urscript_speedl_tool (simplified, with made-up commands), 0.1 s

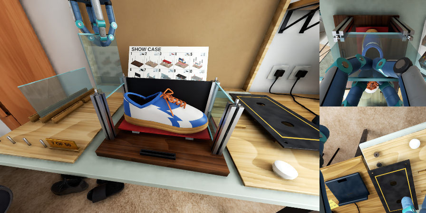R 428 -20 9, 0 100 1, -33 -1 95, 126, tips 0 -71 123, 96 0 108, 0 71 123, -96 0 109. L -147 1 320, 2 100 2, -59 0 81, 2, tips 0 8 122, 8 0 122, 0 -8 122, -8 0 122. Base. Head 28 32. Camera 292, 0 52 85, 100 0 0

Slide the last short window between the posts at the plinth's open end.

right: speedl(in_tool([0.000, 0.000, 0.000, 0.00, 0.00, 0.00]), a=5)
right: rq_move(0)
right: set_thumb([0.000, 0.000, 0.000])
right: set_index([0.000, 0.000, 0.000])
right: set_middle([0.000, 0.000, 0.000])
right: set_ring([0.000, 0.000, 0.000])
left: speedl(in_tool([-0.004, 0.010, 0.113, 0.11, 0.09, 0.00]), a=5)
left: rq_move(255)
left: set_thumb([0.000, 0.000, 0.000])
left: set_index([0.000, 0.000, 0.000])
left: set_middle([0.000, 0.000, 0.000])
left: set_ring([0.000, 0.000, 0.000])
set_base([0.000, 0.000, 0.00])
set_head([0.00, 0.00])
